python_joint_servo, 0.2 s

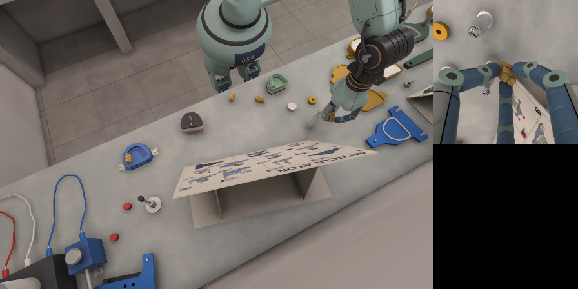R joints -3 24 98 -1 48 35, 494 22 94, 1 0 -100, 85 -53 1, 16, tips 0 -16 145, 14 9 148, -13 8 147. Torso joints 259. Base. Camera 678 -425 706, -38 14 -91, 43 90 -5
arm.servo_j([-0.045, 0.427, 1.712, -0.010, 0.839, 0.612])
arm.gripper.move(0.016)
arm.move_thumb(0.000, -0.016, 0.145)
arm.move_index(0.014, 0.009, 0.148)
arm.move_middle(-0.013, 0.008, 0.147)
torso.move(0.259)
base.move(0.000, 0.000, 0.000)

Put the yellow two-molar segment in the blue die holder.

arm.servo_j([-0.015, 0.357, 1.692, -0.002, 0.927, 0.516])
arm.gripper.move(0.001)
arm.move_thumb(0.000, -0.013, 0.144)
arm.move_index(-0.002, 0.007, 0.141)
arm.move_middle(0.003, 0.005, 0.140)
